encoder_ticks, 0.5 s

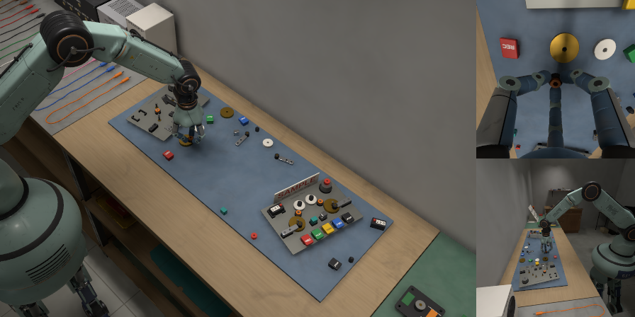R joints 107 49 87 8 45 0, -177 -553 916, 1 -1 -100, -37 -93 1, 16, tips 0 -16 146, 13 8 146, -15 8 146. Torso joints 310. Base. Camera -1004 109 2085, 43 -47 -77, -72 -70 2
3262,2607,3036,2135,2564,2046,16,0,-16,146,13,8,146,-15,8,146,310,0,0,2048

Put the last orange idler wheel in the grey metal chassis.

3110,2641,2902,2126,2653,1689,2,0,-11,144,6,4,142,-8,4,142,310,0,0,2048
